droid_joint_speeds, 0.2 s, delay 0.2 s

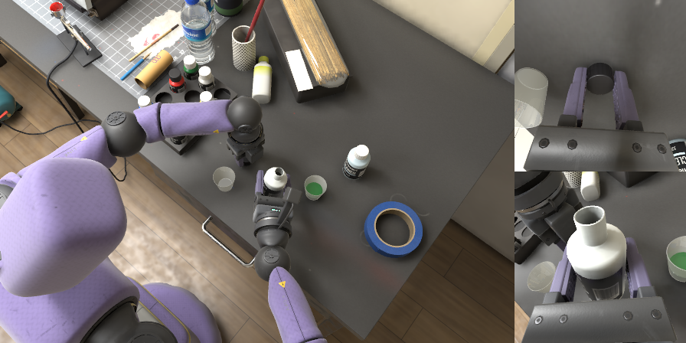R joints 81 66 -92 123 -19 -20 -74, 452 -92 87, 77 61 -20, 58 -79 -18, 43. L joints 91 3 -76 51 -107 95 123, 478 3 19, 0 0 -100, 97 -23 0, 25. Torso joints 203. Camera 160 -294 920, 31 26 -91, 65 -76 0

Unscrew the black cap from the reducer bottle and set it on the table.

[-0.49, -0.07, 0.58, -0.39, 0.03, 0.69, 0.46, 0.46, 0.00, 0.00, 0.00, -0.01, 0.00, 0.01, -0.01, 0.38, 0.000]
